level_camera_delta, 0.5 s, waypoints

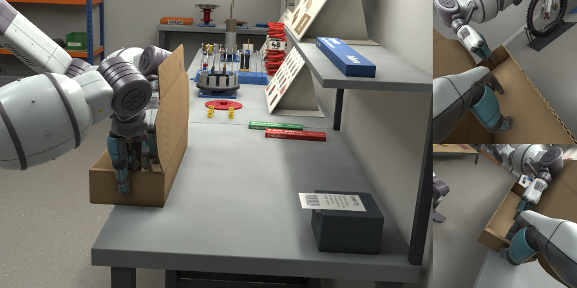R -172 434 1121, 0 100 -6, 8 6 100, 0, tips 22 46 152, 24 71 154, 9 56 79. L -142 459 1335, 9 100 -1, 4 1 100, 41, tips 19 -17 152, 21 -103 154, 8 -54 90. Base. Camera 1221, 1 29 96, 100 -4 0

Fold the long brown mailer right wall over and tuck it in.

R500522498501500501500t501506498i501493498m500500501 L500513501499500501501t503502501i501502501m500500500 B500500500
